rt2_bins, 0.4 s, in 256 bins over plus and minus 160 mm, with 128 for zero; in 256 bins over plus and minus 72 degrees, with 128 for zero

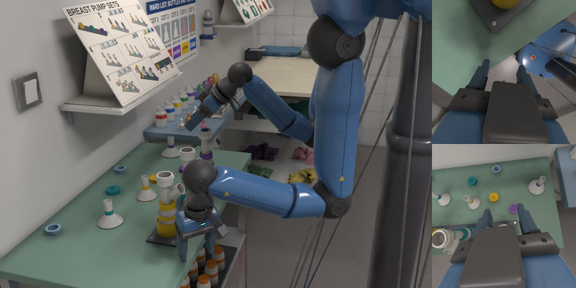R 510 -87 1019, 70 0 -72, 6 -100 6, 58. L 362 318 841, 13 -13 -98, -72 -70 0, 62. Base. Camera 44 1126 1485, 28 -88 -39, -95 -30 -2

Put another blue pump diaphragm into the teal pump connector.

0 191 114 91 126 135 159 98 128 128 128 128 128 128 88 128 128 128
